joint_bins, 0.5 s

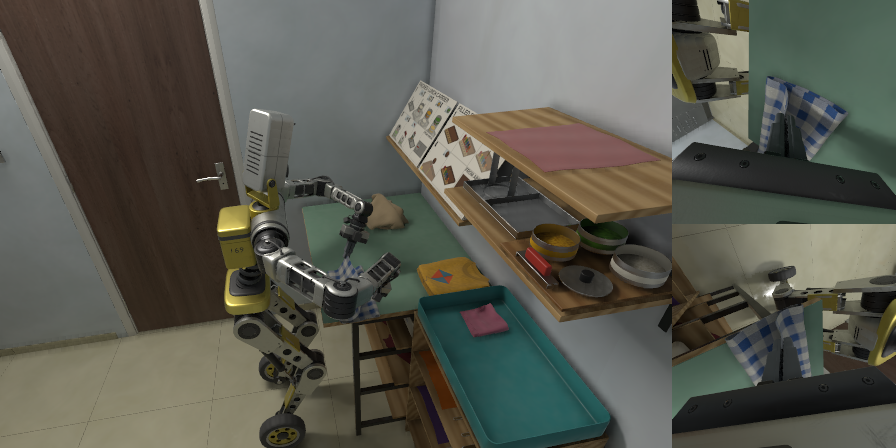R joints 93 58 -107 108 114 -83 -42, 333 -220 865, -41 21 -89, -91 1 42, 2. L joints 71 35 -80 103 106 -86 -21, 337 58 865, -43 -30 -85, 89 -1 -45, 2. Torso joints 365. Base. Camera 112 -1210 1826, 12 84 -53, 98 -18 -5

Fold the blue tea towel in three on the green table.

113 106 127 88 136 122 111 0 121 112 126 82 137 116 101 10 128 128 128 128
